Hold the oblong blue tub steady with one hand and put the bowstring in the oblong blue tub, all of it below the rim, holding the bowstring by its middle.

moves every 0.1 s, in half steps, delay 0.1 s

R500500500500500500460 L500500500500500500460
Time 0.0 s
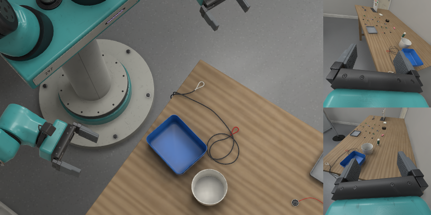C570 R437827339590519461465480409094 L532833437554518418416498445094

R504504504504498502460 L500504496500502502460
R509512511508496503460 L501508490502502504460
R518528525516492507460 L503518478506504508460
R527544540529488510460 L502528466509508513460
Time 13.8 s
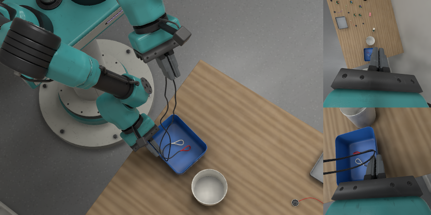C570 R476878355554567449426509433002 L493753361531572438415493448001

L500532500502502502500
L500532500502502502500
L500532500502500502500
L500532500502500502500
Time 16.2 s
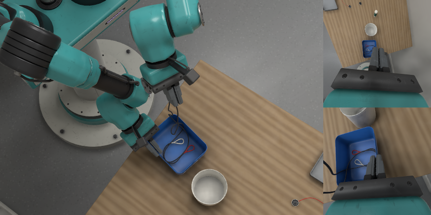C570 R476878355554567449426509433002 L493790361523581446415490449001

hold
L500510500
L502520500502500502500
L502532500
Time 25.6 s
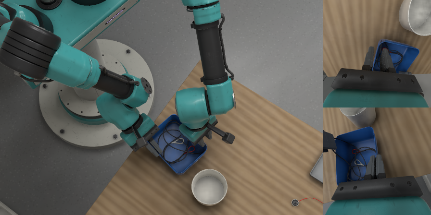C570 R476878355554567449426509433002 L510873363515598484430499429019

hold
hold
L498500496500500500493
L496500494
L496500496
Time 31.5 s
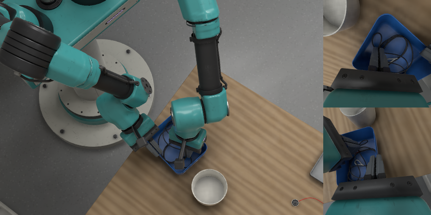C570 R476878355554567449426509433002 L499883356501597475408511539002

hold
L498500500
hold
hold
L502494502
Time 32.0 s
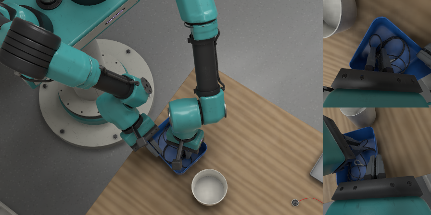C570 R476878355554567449426509433002 L498883355501597475408511539012

L502484502
L504468504
L506454508
L513438513
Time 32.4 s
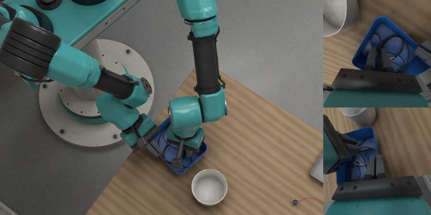C570 R476878355554567449426509433002 L498880356501597475408511539012

L517424519
L522416529
L524414537
L527422540
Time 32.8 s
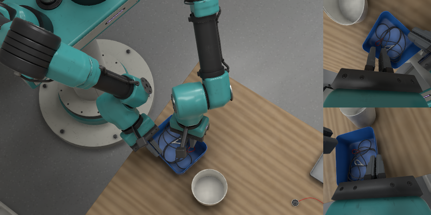C570 R476878355554567449426509433002 L502864360501597475408511539012

L522436539
L518454529
L511474517
hold
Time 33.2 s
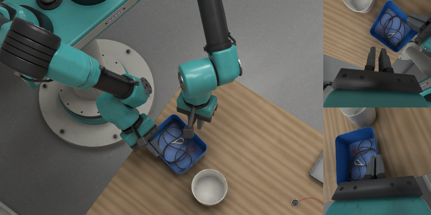C570 R476878355554567449426509433002 L507850368501597475408511539012

hold
L500500500
hold
R500500500500500500516 L500500500
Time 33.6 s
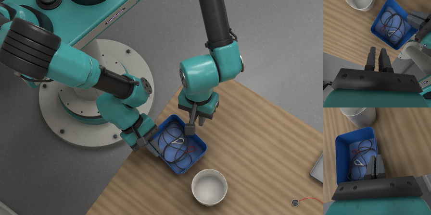C570 R476878355554567449426509433002 L507848369501597475408511539012

hold
hold
hold
hold
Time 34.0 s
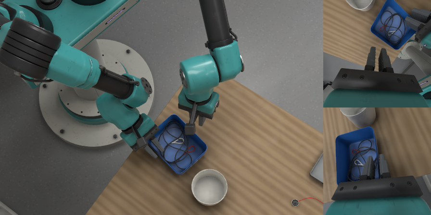C570 R476878355554567449426508433019 L507848369501597475408511539012

R500492500
R500482500
R498466500
R494452500
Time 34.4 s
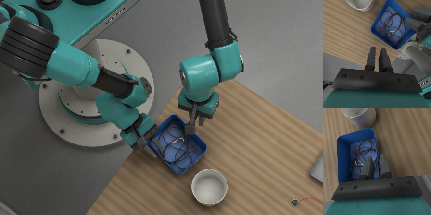C570 R476877355554567449426508433018 L507848369501597475408511539012

R484434503
R474424506
R468426506
R468442506
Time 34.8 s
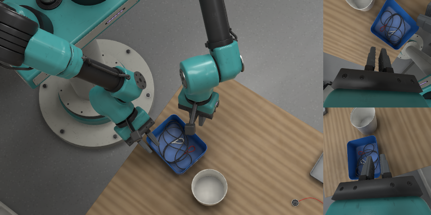C570 R473863356554567449426508433018 L507848369501597475408511539012

R474460506
R484478503
R492490501
hold
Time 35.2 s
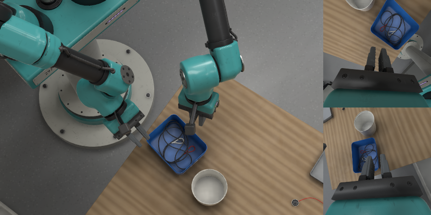C570 R468854357554567449426509433018 L507848369501597475408511539012

hold
hold
hold
hold
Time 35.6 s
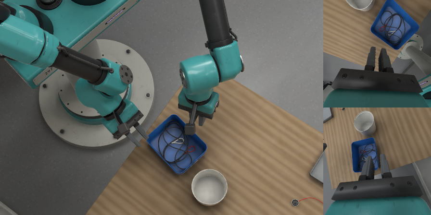C570 R467854357554567449426509433018 L507848369501597475408511539012

hold
hold
hold
hold
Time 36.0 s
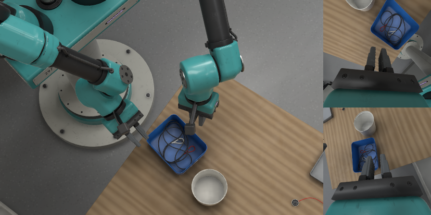C570 R467854357554567449426509433018 L507848369501597475408511539012

done
